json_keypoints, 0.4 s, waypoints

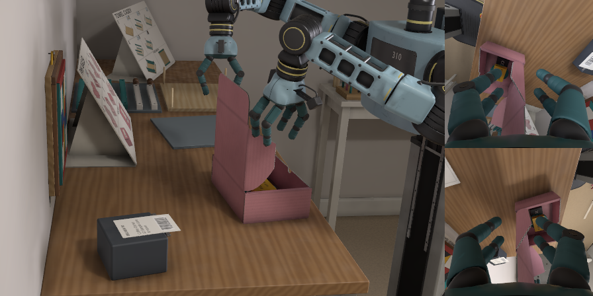R 511 -148 232, 5 23 -97, -95 31 2, 53, tips 19 -35 131, 19 34 131, -19 34 131, -19 -34 131. L 506 192 232, 6 -23 -97, 94 33 -3, 53, tips 19 35 131, 19 -35 131, -19 -35 131, -19 35 131. Base. Camera 1061 1380 661, -33 -88 -34, -94 33 6
{"right": {"points": [504.7, -175.3, 348.6, 545.3, -158.8, 231.1, 476.1, -136.3, 232.9], "thumb": [18.6, -34.7, 131.3], "index": [18.6, 34.2, 130.9], "middle": [-18.6, 34.3, 131.1], "ring": [-18.6, -34.4, 131.4]}, "left": {"points": [499.4, 220.0, 348.1, 540.8, 204.0, 230.7, 471.7, 179.6, 232.6], "thumb": [18.6, 34.9, 130.8], "index": [18.6, -34.5, 130.6], "middle": [-18.6, -34.8, 131.0], "ring": [-18.6, 34.7, 131.0]}, "base": [0.0, 0.0, 0.000]}

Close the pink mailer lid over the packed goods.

{"right": {"points": [543.3, -193.4, 326.7, 576.9, -140.4, 218.1, 507.6, -162.6, 210.5], "thumb": [18.6, -35.0, 131.3], "index": [18.6, 34.8, 130.9], "middle": [-18.6, 34.7, 131.1], "ring": [-18.6, -34.9, 131.5]}, "left": {"points": [537.4, 239.4, 326.2, 572.2, 186.8, 217.6, 501.7, 207.2, 210.2], "thumb": [18.6, 35.2, 130.8], "index": [18.6, -35.1, 130.6], "middle": [-18.6, -35.3, 131.0], "ring": [-18.6, 35.2, 131.0]}, "base": [0.0, 0.1, 0.000]}
